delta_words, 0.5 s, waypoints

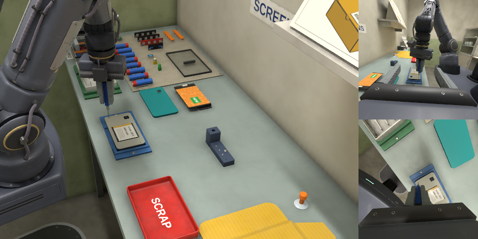R -187 562 890, 0 100 0, 100 0 -8, 12. L -237 477 1053, 37 0 -93, -93 0 -37, 94. Base. Camera 640, 1 58 82, 100 -1 0

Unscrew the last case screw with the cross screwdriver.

R right 0 cw 65 close 12 L right 0 B500500500
